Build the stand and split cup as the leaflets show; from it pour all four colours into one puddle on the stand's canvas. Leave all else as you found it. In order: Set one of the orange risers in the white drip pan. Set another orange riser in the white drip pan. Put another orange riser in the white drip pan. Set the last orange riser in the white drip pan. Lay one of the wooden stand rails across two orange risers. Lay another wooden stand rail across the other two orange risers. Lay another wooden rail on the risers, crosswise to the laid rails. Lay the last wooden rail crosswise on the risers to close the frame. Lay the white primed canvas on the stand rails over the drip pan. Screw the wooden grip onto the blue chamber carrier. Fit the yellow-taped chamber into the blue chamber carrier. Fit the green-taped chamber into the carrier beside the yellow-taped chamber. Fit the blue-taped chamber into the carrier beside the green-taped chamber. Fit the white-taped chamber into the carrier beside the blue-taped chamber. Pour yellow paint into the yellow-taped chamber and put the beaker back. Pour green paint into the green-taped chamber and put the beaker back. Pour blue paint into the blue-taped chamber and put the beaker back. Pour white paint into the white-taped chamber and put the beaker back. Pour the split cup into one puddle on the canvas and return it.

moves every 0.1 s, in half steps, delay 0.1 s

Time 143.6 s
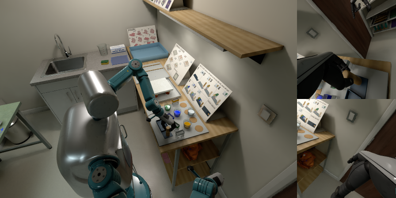C542 R561701320492596526596500529071t515488623i516605624m506543574e497642243 L520711407502600500411502546019t513471624i520438625m503437625e468624473

L504506501500524500500
L504506501500518500500
L504506501500516500500
L504506501500518500500
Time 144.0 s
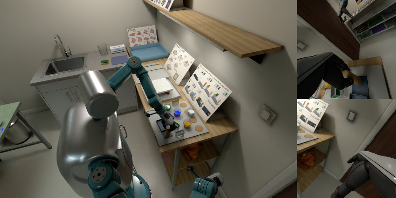C542 R561701320492596526596500529071t515488623i516605624m506543574e497642243 L520711407502600499421502561019t514472624i520438625m503437625e468620471

L502506500500518500500
L502506502500518500500
L502506502500518502500e511480476
L502506500500518502500e510486480
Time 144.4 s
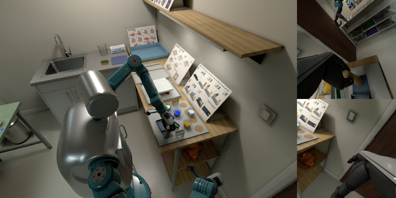C542 R561701320492596526596500529071t515488623i516605624m506543574e497642243 L519711407502600499429502571019t514471624i520437625m503437625e470615466

L505506503500518498500e505502495
L505506503500518498500e499522514
L504508499500526500500
L502508498500538502500
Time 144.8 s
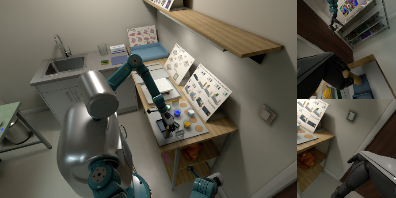C542 R561701320492596526596500529071t515488623i516605624m506543574e497642243 L520711407502600499439502579019t514472624i520438625m503437625e469619470

L502506502500546502500e480620557
L502506502498548500500
L502506502498554500500e499590514
L502508502500576500500
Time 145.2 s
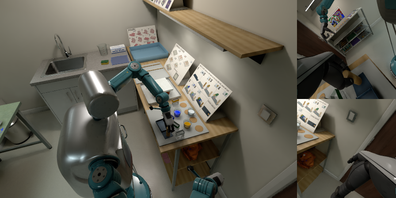C542 R561701320492596526596500529071t515488623i516605624m506543574e497642243 L520711407501600499467502594019t514471624i520437625m503437625e467639477

L502508502500598502500
L502506500500610502500
L502506500500612500500e566526426
L502506498500612500500
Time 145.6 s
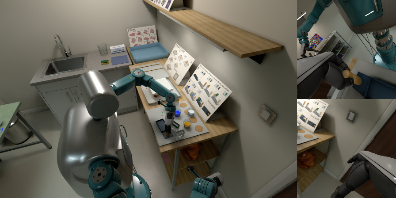C542 R561701320492596526596500529071t515488623i516605624m506543574e497642243 L520711407500600499534501594019t514471624i520437625m503437625e477649467

L500506498500612502500e564508405
L500506498500612502500e559496402
L500506498500612500500
L501506496500612500500e535492417
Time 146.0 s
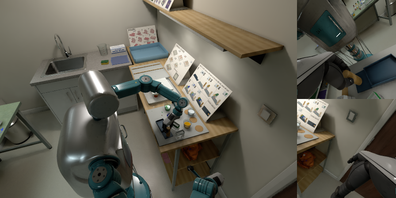C542 R561701320492596526596500529071t515488623i516605624m506543574e497642243 L520711407499600499591502542019t514471624i520437625m503437625e488648449

L499506496502606500500
L499506496502588502500
L496506497502564502500
L496506497500534502500e506494483
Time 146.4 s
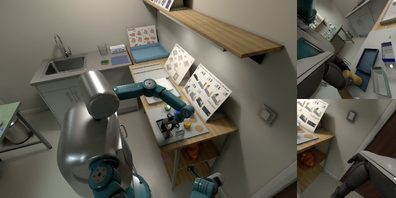C542 R561701320492596526596500529071t515488623i516605624m506543574e497642243 L520711407498600500597502476019t514471624i520437625m503438625e492647439

hold
Lt503469488i500518494m502511495
hold
Lt503471489i500517494m501510495
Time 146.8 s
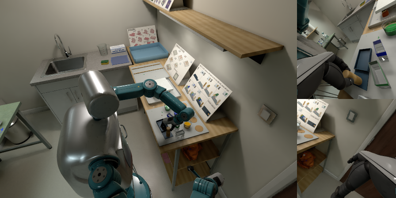C542 R561701320492596526596500529071t515488623i516605624m506543574e497642243 L520711407498600500594502467019t515471624i520437625m504437625e492646438

Lt501485496i500508497m500505498
Lt499500500i499500500m499500500
L496504499t500501500i499499500m500499500
L498502500t500501500i499498500m500498500
L498500500t500501500i500498500m500497500
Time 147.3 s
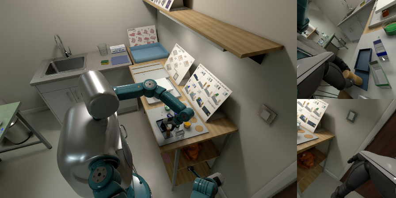C542 R561701320492596526596500529071t515488623i516605624m506543574e497642243 L520711407498600500594502467024t515475624i519436625m504436625e492646438

L498498498t500502500i500497500m500496500
L500498500500486500500t500505500i501493500m500494500
L500498500500466500500i501495500
L500500502500436500500t500502500
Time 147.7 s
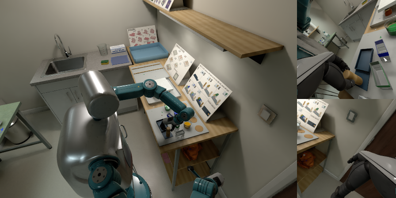C542 R561701320492596526596500529071t515488623i516605624m506543574e497642243 L520711407498600500597502478033t515478624i520430625m504430625e492646439

L500500500500408500500i501499500e484508548
L500502500500392500500t500499500
L500500500500388500500e465502581
L498500500500388500500
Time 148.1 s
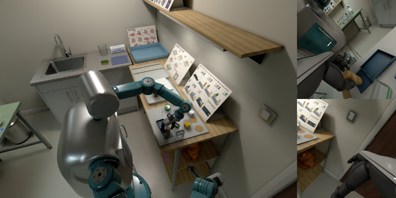C542 R561701320492596526596500529071t515488623i516605624m506543574e497642243 L520711407499600499588502547034t515478624i521429625m504429625e487648452

L500500500500388500500e445494591
L500500500498388500500
L500498500498388500500e432482584
L498500500498390500500
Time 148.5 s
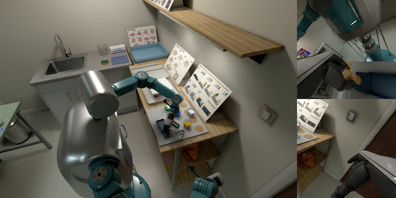C542 R561701320492596526596500529071t515488623i516605624m506543574e497642243 L520711407499600499527501596034t515478624i521429625m504429625e475646470

L500500500500394498500
L500500500500408498500e456450536
L498498498498430500500e477438514
L500498498498448500500
